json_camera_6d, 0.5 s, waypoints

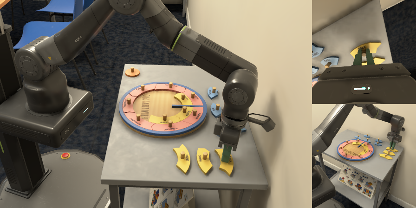R 199 146 927, -3 81 59, -34 54 -77, 12. Camera 681, 2 -81 -59
{"arm": {"position": [0.199, 0.146, 0.927], "rotation": [0.940, 0.221, -0.262, -0.341, 0.543, -0.767], "gripper": 0.012}}

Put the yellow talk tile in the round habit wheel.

{"arm": {"position": [0.195, 0.100, 0.908], "rotation": [0.957, 0.189, -0.220, -0.289, 0.554, -0.781], "gripper": 0.008}}
